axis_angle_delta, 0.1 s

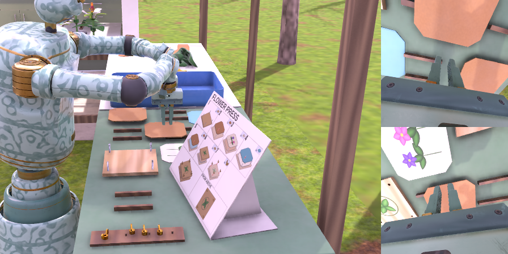R 508 -2 90, 0 1 -100, -100 -9 0, 15. L 488 203 83, -1 0 -100, -100 -10 1, 15. Base. Camera 549 -1692 735, 3 93 -37, 100 -2 2

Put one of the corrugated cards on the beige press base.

right position: 0.0 -0.1 -0.5; rotation: 0.23 0.93 0.30 0.1
left position: 0.0 -0.1 -0.5; rotation: -0.63 -0.77 -0.09 0.4
